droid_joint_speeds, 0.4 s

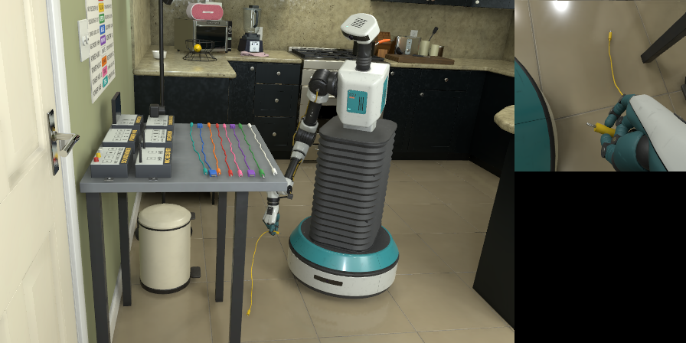R joints -12 15 74 32 -36 -1, 156 -308 254, -40 25 -88, 88 -14 -45, 0, tips 10 61 113, 16 82 108, 6 46 74, -10 41 66, -22 39 60. Torso joints 136. Base. Camera 2174 383 1338, -87 -36 -34, -40 92 6

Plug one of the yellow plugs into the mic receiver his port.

[-0.01, -0.02, -0.14, 0.01, -0.01, -0.05, 1.00, 0.000, 0.000, 0.000, 0.000, 0.000, 0.000, 0.000, 0.000, 0.000, 0.000, 0.000, 0.000, 0.000, 0.000, 0.000, 0.094, 0.000, 0.000, 0.000]
